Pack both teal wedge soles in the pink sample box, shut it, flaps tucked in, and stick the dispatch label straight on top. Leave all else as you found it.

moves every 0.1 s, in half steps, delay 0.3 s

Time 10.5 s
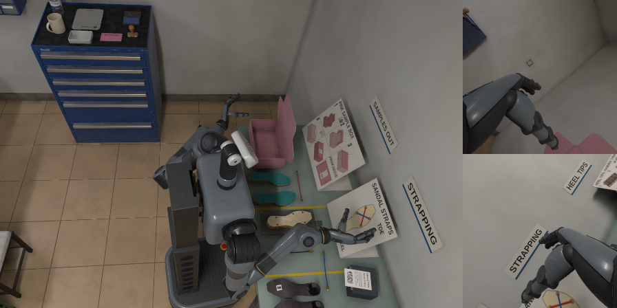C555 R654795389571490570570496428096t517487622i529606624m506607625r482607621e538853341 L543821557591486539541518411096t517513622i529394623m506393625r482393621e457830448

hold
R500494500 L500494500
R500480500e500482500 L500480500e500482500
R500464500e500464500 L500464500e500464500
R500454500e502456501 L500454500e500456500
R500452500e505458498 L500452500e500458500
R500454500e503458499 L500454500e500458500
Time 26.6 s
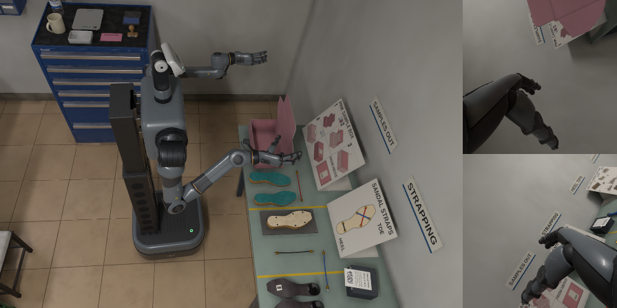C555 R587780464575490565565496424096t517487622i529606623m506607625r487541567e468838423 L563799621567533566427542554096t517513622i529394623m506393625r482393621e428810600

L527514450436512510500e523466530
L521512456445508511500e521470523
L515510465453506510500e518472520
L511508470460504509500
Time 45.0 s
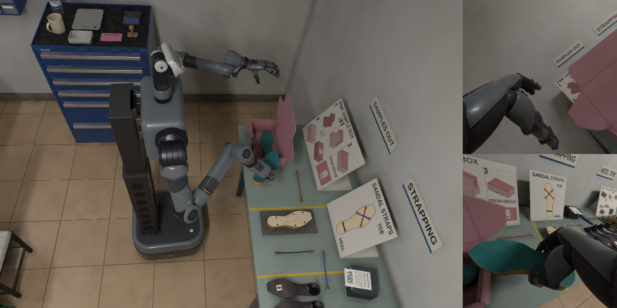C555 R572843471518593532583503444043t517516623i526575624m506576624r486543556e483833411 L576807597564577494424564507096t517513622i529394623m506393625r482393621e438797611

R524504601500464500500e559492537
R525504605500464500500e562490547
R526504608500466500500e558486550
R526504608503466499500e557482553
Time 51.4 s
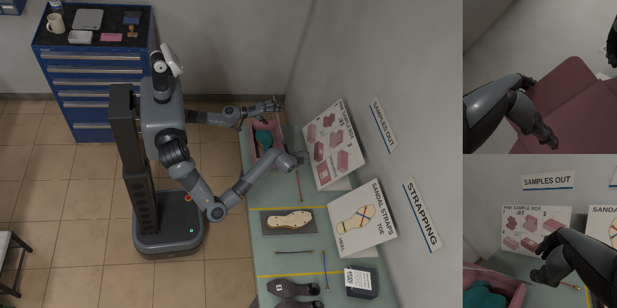C555 R606821483494577564600500509032t517522623i526571625m506571625r487540567e513818407 L581819539589544508456590496096t517513622i530386620m506393625r482393621e445839554

L516558504504500474500i498517506
L514550503502500473500
L516546502503500475500
L520546503504500478500i500503501
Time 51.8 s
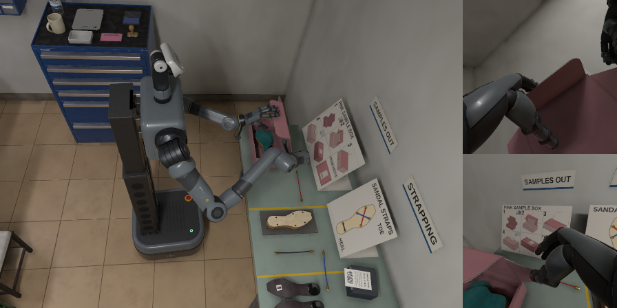C555 R607822483494577564600501509032t517522623i526571625m506571625r487540567e513818407 L582829540597524509476597498096t517513622i529398625m506393625r482393621e452833575

L516534502501500485500i500501500
Li500499500
Li500499500
Li500498499
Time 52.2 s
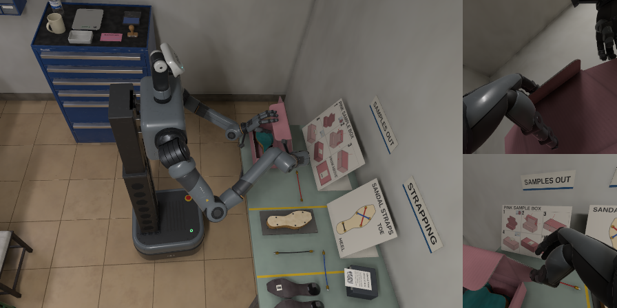C555 R607821483494577564600500509032t517522623i526571625m506571625r487540567e513818407 L585836540599508509492600500096t517513622i528400626m506393625r482393621e460833576

Li500498499
R501500503 L492496505t500495502i500502501m500505500r500505500
R502500507 L470486517t500490502i500502501m500511500r501511500
R498500510 L455476530498502506500t500489501m500512500r501512500
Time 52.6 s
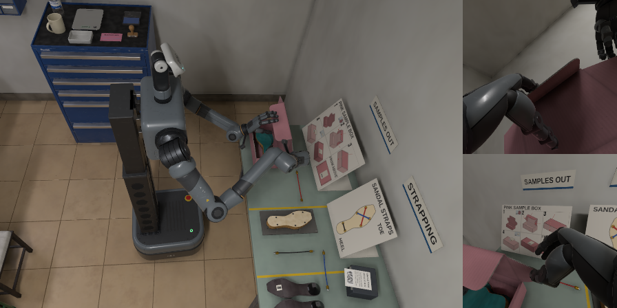C555 R607821483494577564600500509032t517522623i526571625m506571625r487540567e513818407 L585837540599507509493600499096t517513622i529395624m506393625r482393621e462833575

R497500507 L452470544490504515500t500489500m500498500r501512500e428484537
L463470548483506523500t500489500m500495500r500497500e429480531
L483476541479508528500t500491500m500499500r500499500
L498484533478508530500t500493501i500506502m500508500r500501500
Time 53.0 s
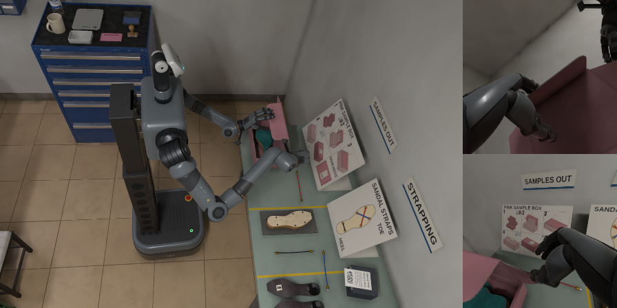C555 R607822484494577564600501509032t517522623i526571625m506571625r487540567e513818407 L577833546599513507487599497085t517501624i529397625m506402625r483404621e451830581

L503488533480508531500t501481500i499514503m500514500r500503501
L503488533480508531500t501478498i499517502m500513500r500505501
L502488535478506530500t502470494i499519500m500513499r500506501
L501488532481506529500t501486497i500509500m500508500r500503500
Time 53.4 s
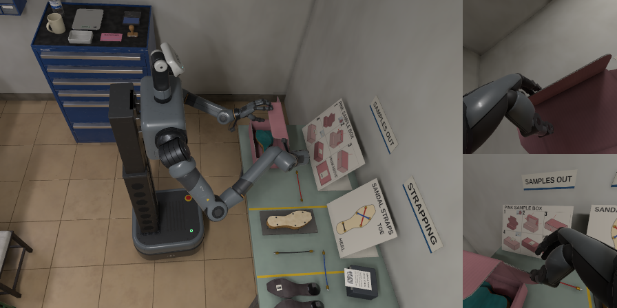C555 R607822484494577564600500509032t517522623i526571625m506571625r487540567e513818407 L575829553593536497464592483068t517489624i528403626m506405625r483402621e441827586

L501488526483506523500t500490497i499511497m500513499r500502500e484520464
L502490522484504520500t499501500i500506497e502492518
L505494526485504522500t498518503i500504498m500510500r501512500
L506496534482506530500t499522504i500496500m500504501r501514499
